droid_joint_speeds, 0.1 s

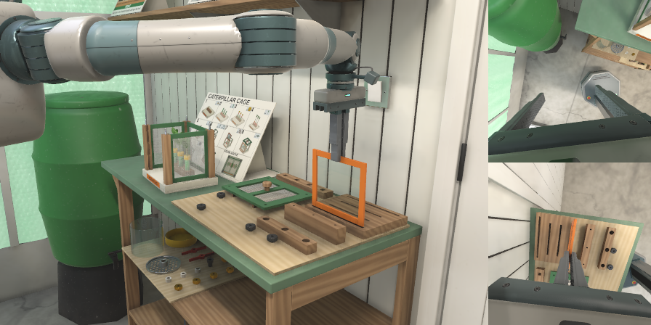R joints 104 81 -106 84 -89 86 -62, 518 -679 191, 3 -2 -100, -90 43 -4, 5. L joints 109 79 -83 128 -70 108 -127, 397 418 339, 0 0 -100, 0 -100 0, 128. Torso joints 789. Base. Camera -484 -1012 456, 83 50 -26, 52 -86 0

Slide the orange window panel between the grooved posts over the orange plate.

[0.14, 0.08, 0.14, 0.34, 0.02, 0.19, 0.35, 1.00, 0.00, 0.00, 0.00, 0.00, 0.00, 0.00, 0.00, 0.00, 0.000, 0.000, 0.000, 0.00]
